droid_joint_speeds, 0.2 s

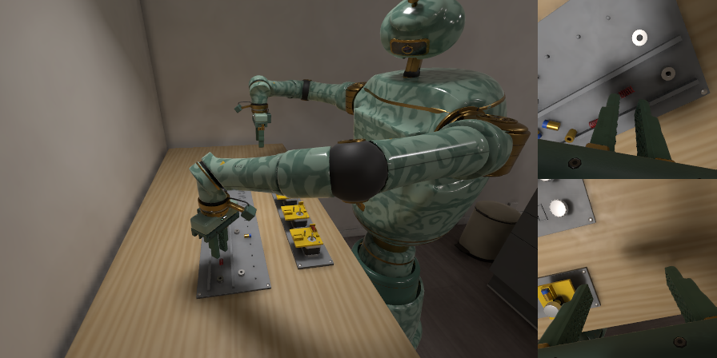R joints 91 74 -75 114 -130 119 0, 429 -374 146, -1 0 -100, 0 -100 0, 78. L joints 102 18 -110 65 126 -87 28, 602 138 49, 0 0 -100, 67 74 0, 18. Torso joints 282. Base. Camera 567 620 495, -16 -87 -47, -99 17 1

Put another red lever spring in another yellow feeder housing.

[0.00, 0.00, 0.00, 0.00, 0.00, 0.00, 0.00, 0.29, -0.19, 0.06, 0.37, -0.01, -0.20, -0.26, -1.71, 0.84, 0.000, 0.000, 0.000, 0.00]
